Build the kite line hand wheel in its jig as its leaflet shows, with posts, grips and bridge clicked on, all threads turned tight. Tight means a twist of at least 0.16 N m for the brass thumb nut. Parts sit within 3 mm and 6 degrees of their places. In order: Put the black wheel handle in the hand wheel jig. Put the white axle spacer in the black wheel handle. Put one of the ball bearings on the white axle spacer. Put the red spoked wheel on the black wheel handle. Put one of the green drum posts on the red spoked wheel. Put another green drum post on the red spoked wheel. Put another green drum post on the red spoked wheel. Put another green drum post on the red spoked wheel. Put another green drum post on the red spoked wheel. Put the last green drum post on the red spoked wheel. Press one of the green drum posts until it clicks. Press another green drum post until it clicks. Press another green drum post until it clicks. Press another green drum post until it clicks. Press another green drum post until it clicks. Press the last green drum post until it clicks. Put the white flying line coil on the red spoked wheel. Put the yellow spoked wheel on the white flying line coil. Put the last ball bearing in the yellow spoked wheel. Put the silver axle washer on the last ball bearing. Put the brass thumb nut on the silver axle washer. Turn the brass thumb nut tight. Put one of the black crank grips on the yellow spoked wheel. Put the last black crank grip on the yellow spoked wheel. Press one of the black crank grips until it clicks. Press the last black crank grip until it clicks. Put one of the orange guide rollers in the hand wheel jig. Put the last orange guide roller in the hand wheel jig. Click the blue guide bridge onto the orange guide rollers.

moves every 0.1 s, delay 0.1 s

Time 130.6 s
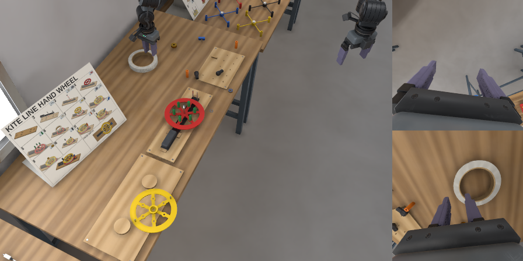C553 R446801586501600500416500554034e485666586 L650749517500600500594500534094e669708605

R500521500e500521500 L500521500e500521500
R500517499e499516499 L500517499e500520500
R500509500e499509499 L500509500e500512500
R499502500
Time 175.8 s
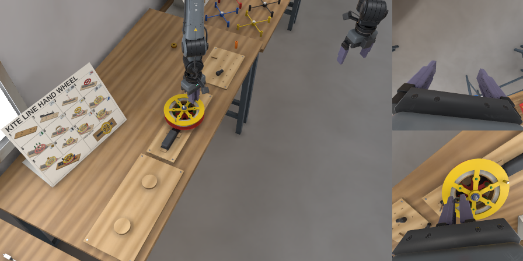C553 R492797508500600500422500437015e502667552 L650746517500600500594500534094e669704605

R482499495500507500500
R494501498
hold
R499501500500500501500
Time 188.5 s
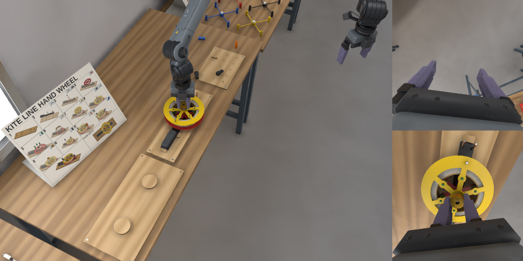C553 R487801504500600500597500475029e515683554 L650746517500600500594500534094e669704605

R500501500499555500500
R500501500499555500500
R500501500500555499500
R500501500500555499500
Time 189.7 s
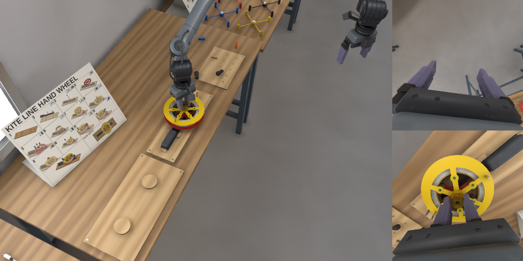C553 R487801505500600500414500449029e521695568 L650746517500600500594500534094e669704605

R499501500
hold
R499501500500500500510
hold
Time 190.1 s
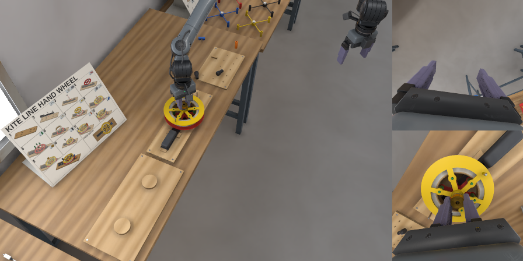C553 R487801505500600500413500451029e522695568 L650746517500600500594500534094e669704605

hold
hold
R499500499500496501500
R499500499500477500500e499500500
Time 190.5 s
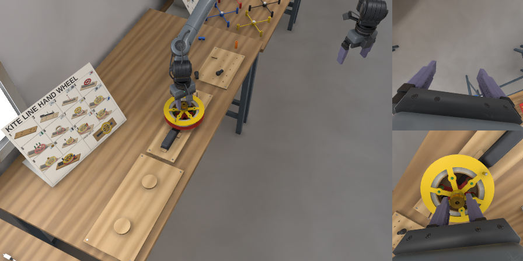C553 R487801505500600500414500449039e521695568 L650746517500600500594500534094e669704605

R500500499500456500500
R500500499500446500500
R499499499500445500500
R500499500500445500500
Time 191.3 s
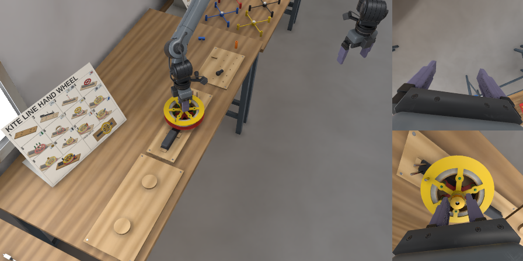C553 R487801504501600500553499415039e515687560 L650746517500600500594500534094e669704605

R501500500500445500500
R501500500500445500500
R501500499500445500500
R500500500500445500500
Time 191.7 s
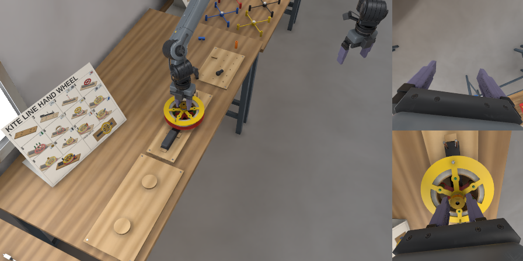C553 R487801504501600500599499484039e515684556 L650746517500600500594500534094e669704605

R500500500500445500500
R501500500500444500500
R501500500500444501500
R500500501500445501500
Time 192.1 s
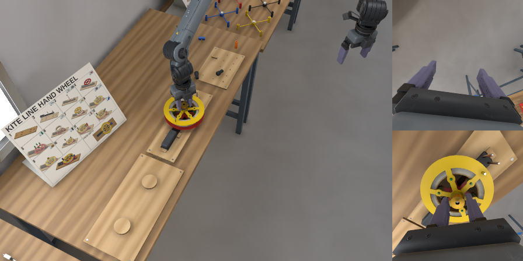C553 R487801504500600500577500564039e515683553 L650746517500600500594500534094e669704605

R500500501500445500500
R500500500500445500500
R500500500500445500500
R500500501500445500500
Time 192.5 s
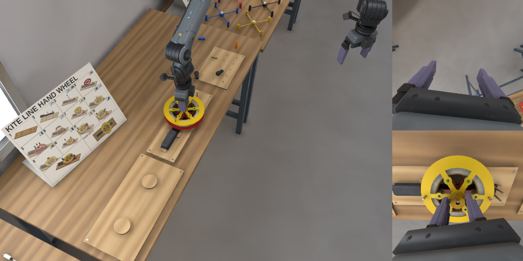C553 R487801505500600500504500600039e515681551 L650746517500600500594500534094e669704605

R500500500500445500500
R499500500500445500500
R500500500500445500500
R500500501500446500500
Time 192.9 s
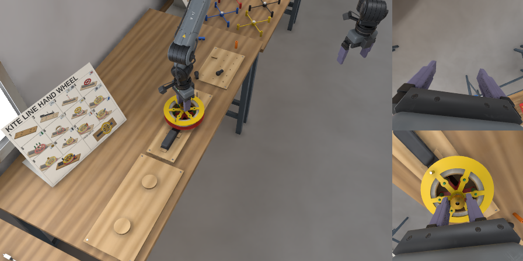C553 R487801505500600500427500569039e513679551 L650746517500600500594500534094e669704605

R500500500500449500500
R500500500500468500500
R500500500
hold
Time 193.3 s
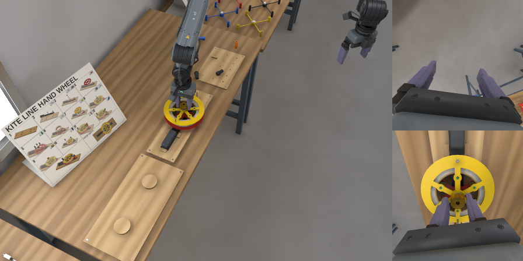C553 R487801505500600500404500526039e512678551 L650746517500600500594500534094e669704605

hold
R500500500500500500461
hold
hold
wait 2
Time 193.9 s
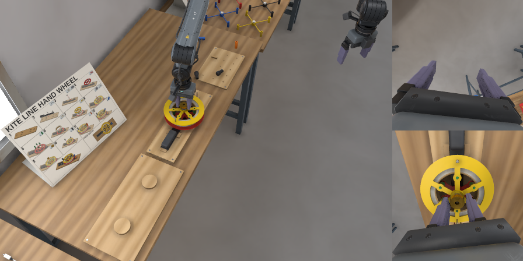C553 R487801505500600500404500527029e512678551 L650746517500600500594500534094e669704605

hold
R500500500500504500500
R500500499500523500500
R500500499500544500500
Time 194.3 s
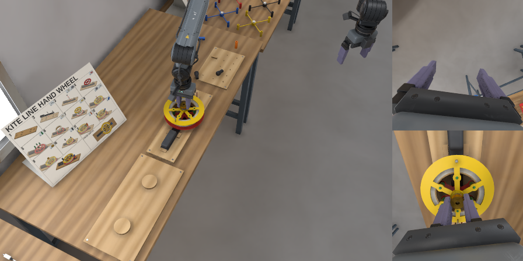C553 R487801505500600500409500541029e513678551 L650746517500600500594500534094e669704605

R500500499500554501500
R500500499500556501500
R500500499499555500500
R500500499500555500500
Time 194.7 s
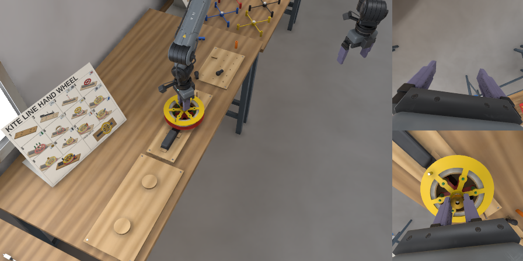C553 R487801505500600500468500595029e514680551 L650746517500600500594500534094e669704605

R500500499500555500500
R500500499500555500500
R499500500500555500500
R500500500500555500500
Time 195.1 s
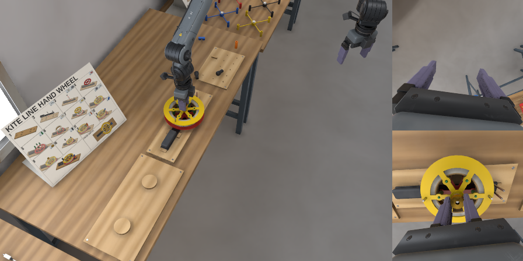C553 R487801504500600501550499587029e516682551 L650746517500600500594500534094e669704605

R500500500500555500500
R499500500500554500500
R499500499500554500500
R499500500500555500500
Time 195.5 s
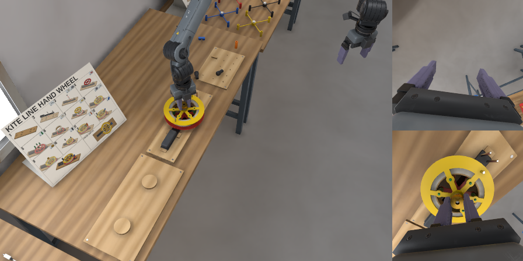C553 R487801504500600501598500521029e516683553 L650746517500600500594500534094e669704605

R499500500500555500500
R500500500500555500500
R500500500500555500500
R500500500500554500500
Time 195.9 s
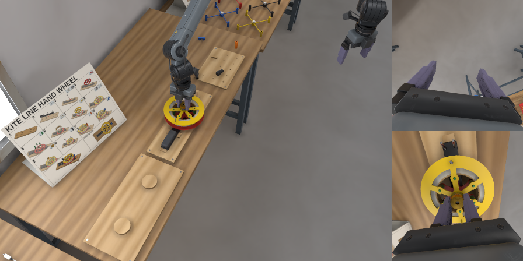C553 R487801504500600500581500441029e515685557 L650746517500600500594500534094e669704605

R499500500500554500500
R500500500499555500500
R500500500499555500500
R499500500500555500500
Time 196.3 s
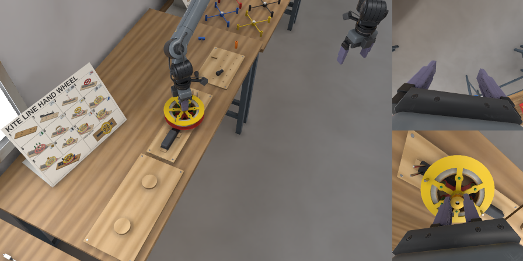C553 R487801504500600500510500401029e516689562 L650746517500600500594500534094e669704605

R499500500500555500500
R500500500499555500500
R500500500500555500500
R500500499500554500500
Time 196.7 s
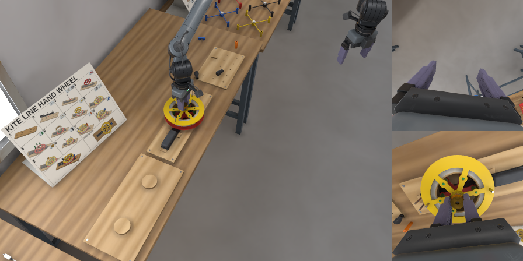C553 R487801505500600500432500426029e520694566 L650746517500600500594500534094e669704605

R499500499499554501500e528518509
R499500499499551501500e536519505
R500500500500532500500
hold
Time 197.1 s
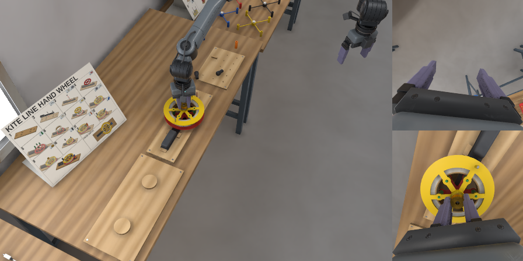C553 R487801505500600500401500486029e531700569 L650746517500600500594500534094e669704605

R499500500500501500500
hold
R500500500500500501510
hold
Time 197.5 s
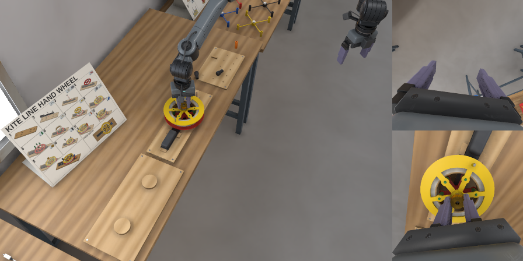C553 R487801505500600500401499487029e531700569 L650746517500600500594500534094e669704605

hold
hold
R500500499500496500500
R500500499500476500500
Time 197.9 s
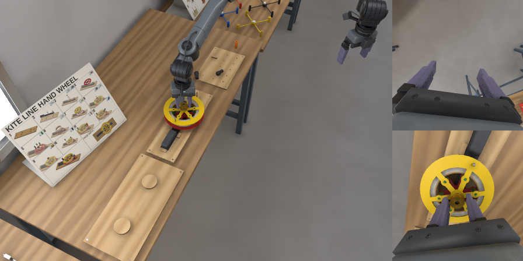C553 R487802505499600500401499485039e531700569 L650746517500600500594500534094e669704605

R499500499500455500500
R499500500500446500500
R500500499500445500500
R500500500500445500500
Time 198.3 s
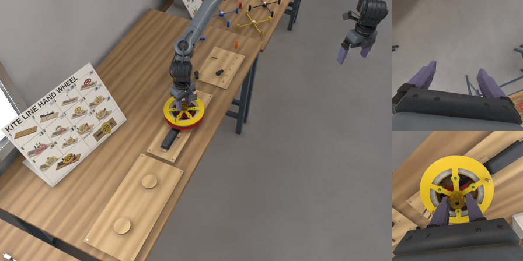C553 R487802504499600499439499421039e524697568 L650746517500600500594500534094e669704605

R500500500500446499500
R500500500500446499500
R500499499500445500500
R500499500500445500500
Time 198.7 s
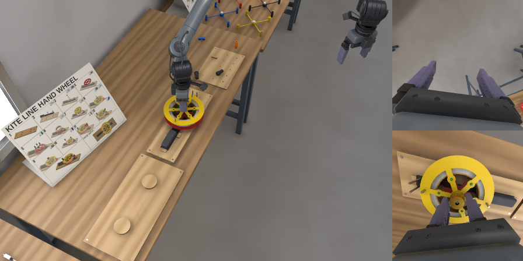C553 R487802504500600499518499402039e518692565 L650746517500600500594500534094e669704605

R501500500501445500500
R501500499500445500500
R501500499500445500500
R500499500500445500500
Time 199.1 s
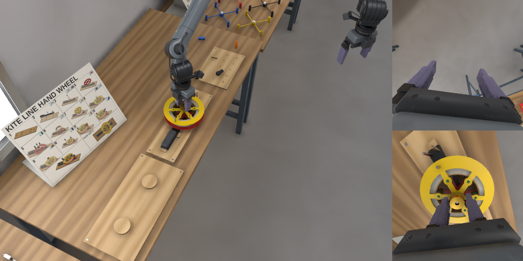C553 R487802504500600500586500449039e515687559 L650746517500600500594500534094e669704605

R500499500501445500500
R500500500501445500500
R501500499500445500500
R501500500500445500500
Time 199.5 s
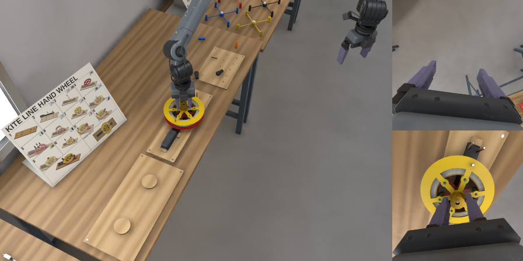C553 R487801504500600500595500530039e516684554 L650746517500600500594500534094e669704605

R500500501500445500500
R501500500500445500500
R500500501500445500500
R500500500500445500500
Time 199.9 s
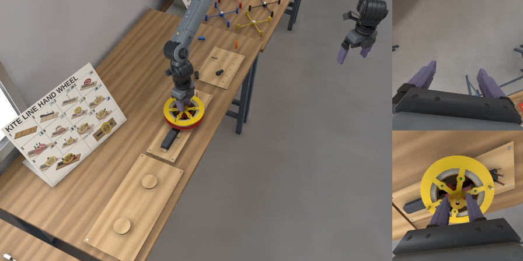C553 R487802504500600501541499591039e517682551 L650746517500600500594500534094e669704605

R500500500500445500500
R500500501500445500500
R500500501500445500500
R499500501500445500500
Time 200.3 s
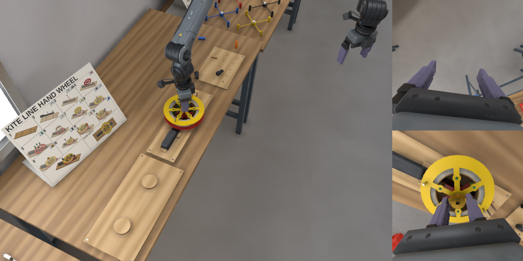C553 R487801505500600501459499591039e517681550 L650746517500600500594500534094e669704605

R500500499500449500500
R500500500500469500500
R500500500500489500500
hold
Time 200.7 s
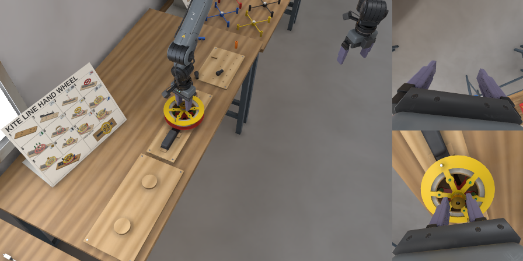C553 R487801505500600501420499560039e516681550 L650746517500600500594500534094e669704605

hold
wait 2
R501500500500500500461
hold
hold
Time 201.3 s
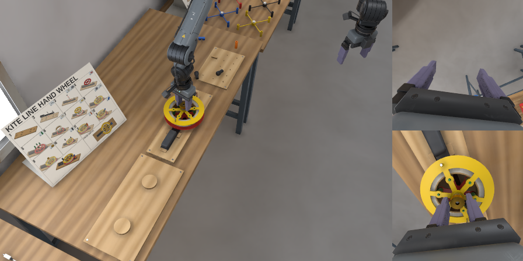C553 R487801505500600501420499560039e516681550 L650746517500600500594500534094e669704605

hold
hold
hold
hold
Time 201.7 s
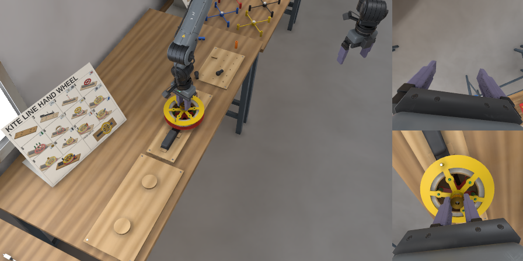C553 R487801505500600500420499561029e516681550 L650746517500600500594500534094e669704605

hold
R500500500500513500500
R500500499500536500500
R500500499500552500500
R500500499500556500500e498503505
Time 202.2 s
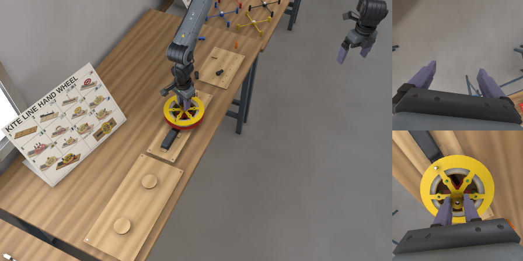C553 R487802505500600501447499585029e518681549 L650746517500600500594500534094e669704605

R500500499500556500500e495503508
R499500500500557500500e499502504
R500500499500557500500
R500500500500556500500
